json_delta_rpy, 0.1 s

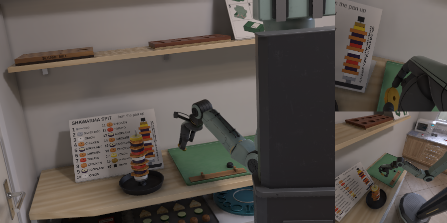R 492 392 1002, -4 36 -93, 100 10 0, 23, tips 22 27 129, 22 85 131, 8 54 76, -14 52 67. Base. Camera -1034 226 1617, 95 13 -28, 11 -99 -9

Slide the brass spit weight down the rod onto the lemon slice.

{"arm": {"position": {"x": 8.7, "y": -8.5, "z": -11.5}, "grip": 0.07}}
